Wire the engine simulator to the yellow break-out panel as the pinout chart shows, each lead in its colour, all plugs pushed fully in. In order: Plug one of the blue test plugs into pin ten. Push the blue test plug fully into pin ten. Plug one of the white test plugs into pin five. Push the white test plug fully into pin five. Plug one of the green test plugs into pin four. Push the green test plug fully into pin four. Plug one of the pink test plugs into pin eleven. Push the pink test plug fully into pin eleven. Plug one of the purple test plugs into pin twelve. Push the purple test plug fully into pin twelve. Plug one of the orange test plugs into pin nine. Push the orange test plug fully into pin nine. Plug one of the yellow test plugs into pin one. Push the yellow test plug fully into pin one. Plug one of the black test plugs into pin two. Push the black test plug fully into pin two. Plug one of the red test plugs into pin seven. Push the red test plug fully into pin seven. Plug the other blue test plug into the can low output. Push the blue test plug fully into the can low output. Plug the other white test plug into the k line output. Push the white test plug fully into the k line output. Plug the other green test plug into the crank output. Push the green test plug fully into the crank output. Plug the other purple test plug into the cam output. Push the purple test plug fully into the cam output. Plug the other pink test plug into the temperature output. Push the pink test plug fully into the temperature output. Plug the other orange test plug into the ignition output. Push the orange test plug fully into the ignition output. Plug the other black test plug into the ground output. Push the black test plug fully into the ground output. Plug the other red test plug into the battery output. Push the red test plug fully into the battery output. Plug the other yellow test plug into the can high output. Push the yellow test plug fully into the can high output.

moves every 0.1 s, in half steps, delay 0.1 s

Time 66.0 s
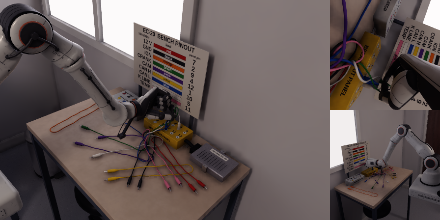C534 R522666487596527506494498600000t525554655i526578657m509564589r486562579l468560572e421558413

R498526498500498498500
R498518498
R498510498
R498508498
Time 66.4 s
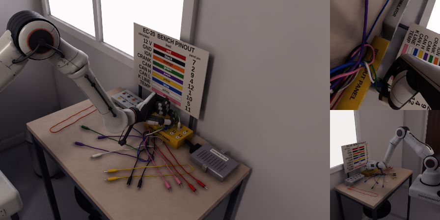C534 R522671487596526508492499600000t525554655i526578657m509564589r486562579l468560572e423561414

R500508498t502513493
R500508498t502516492i503484491r500499500
R498506498t502517491i503483490
R500506498t502514493i503486492m500500499r500500499
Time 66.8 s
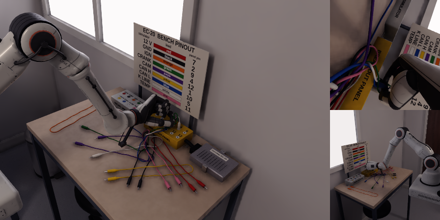C534 R522673487596526508492499600000t524554655i526578657m509564589r486561579l468560572e424563415

R500508498t502516492i501483490
R498508498t504519490i497481489m500499500r499500500
R496504501t506522488i502478486m500500501
R496506499t507525486i503476484
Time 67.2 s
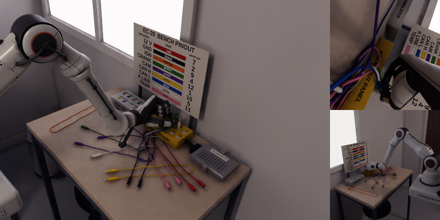C534 R522674487596526508492499600000t521554655i528578658m509564588r485561579l468560572e424563415

R495506497t508528483i504473481
R499506494
hold
R499506496
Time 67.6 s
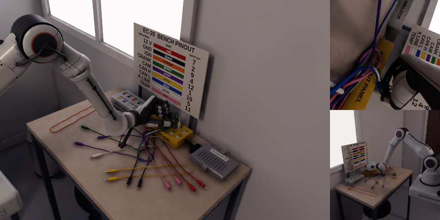C534 R522674487596526508492499600000t519554655i526579658m509564589r485561579l468560572e424564415

R500506498
hold
hold
hold
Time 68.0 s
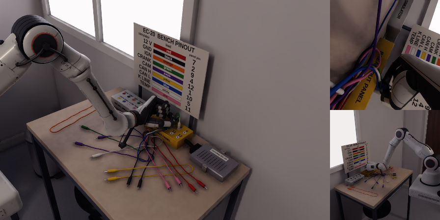C534 R522674488596526508492499600000t519554655i526579658m509564589r485561579l468560572e424564415

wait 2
R497502496
R499502496
R499502496
R497498496
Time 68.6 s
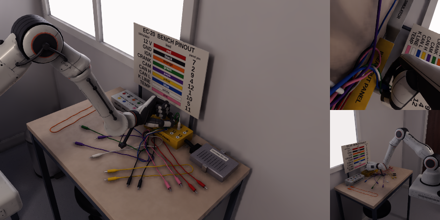C534 R522674487596526508492499600000t519554655i526578658m509564589r485561579l468560572e424564415

R496500499
R498500500
R500498502
R500498502
